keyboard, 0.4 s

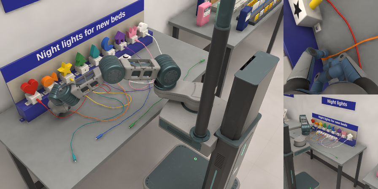R -435 1050 1047, -23 84 49, -29 42 -86, 3, tips 0 -22 156, -16 0 128, 0 0 145, 22 0 96. Base. Camera 1056, 0 67 74, 100 0 0

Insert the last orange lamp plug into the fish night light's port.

> r22 x3 thumb 0 -1 1
